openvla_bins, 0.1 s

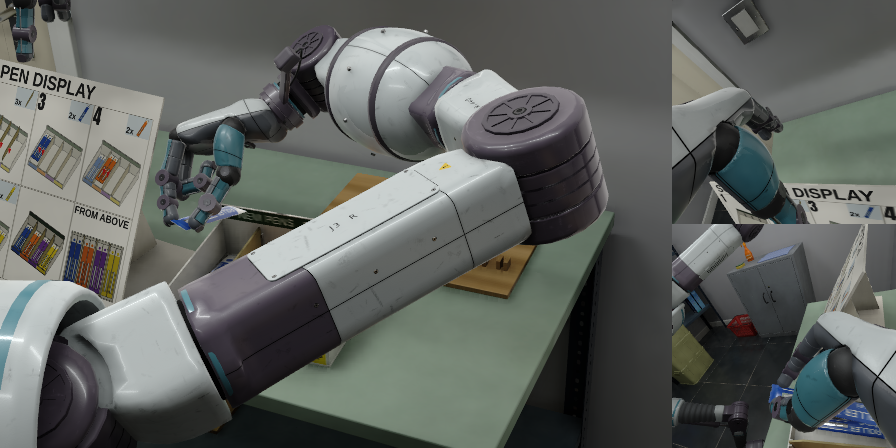R -184 -12 1370, -27 93 -25, -90 -15 40, 5, tips 22 40 153, 24 74 154, 9 56 78. L -394 -261 1498, 5 85 52, -9 52 -85, 119, tips 22 14 152, 30 -130 154, 6 -130 154. Base. Camera 852, -5 -85 -52

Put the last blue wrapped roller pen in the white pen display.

128 128 128 128 128 128 0 128 128 128 128 128 128 128 128 128 128 128 128 128 128 128 255 128 128 128 128 128 128 128 128 128 128 128 128
